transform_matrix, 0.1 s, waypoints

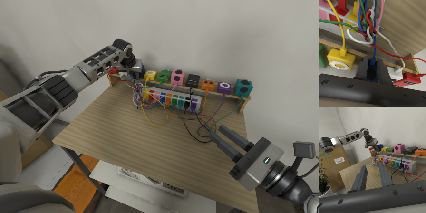R 383 -10 209, 48 88 0, 88 -48 0, 29. L 653 430 129, 48 16 -86, -32 95 0, 22. Base. Head 25 42. Camera 116 35 505, 67 31 -67, 42 -91 0
right matrix: 0.000 0.876 0.482 0.383 0.004 -0.482 0.876 -0.010 1.000 0.001 -0.004 0.209; gripper: 0.029
left matrix: -0.817 -0.319 0.480 0.653 -0.275 0.948 0.162 0.430 -0.507 0.000 -0.862 0.129; gripper: 0.022
base: 0.000 0.000 0.000
head: 0.435 0.734

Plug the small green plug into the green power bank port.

right matrix: 0.009 0.876 0.481 0.383 0.000 -0.481 0.876 -0.010 1.000 -0.008 -0.004 0.209
left matrix: -0.817 -0.319 0.480 0.653 -0.275 0.948 0.161 0.431 -0.507 0.000 -0.862 0.129; gripper: 0.000
head: 0.424 0.732
